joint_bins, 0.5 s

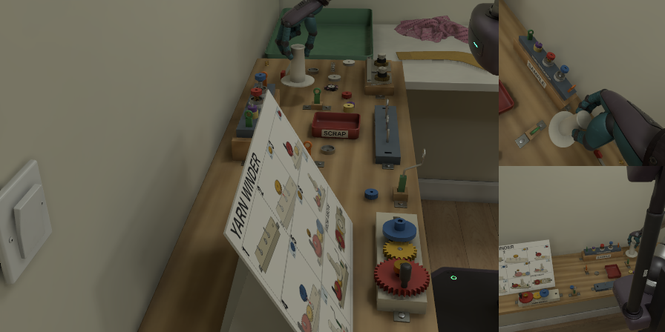R joints 55 50 39 105 6 8 -60, 548 -126 132, 0 0 -100, 94 35 0, 28, tips 15 25 124, 25 68 125, 6 69 125, -10 41 57, -22 42 52. Torso joints 810. Base. Camera 407 1445 673, 15 -86 -48, -99 -15 -3

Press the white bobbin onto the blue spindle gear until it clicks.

110 84 145 166 144 125 140 36 128 128 128 128 128 128 128 128 128 128 128 128 128 128 128 128 128 128 128
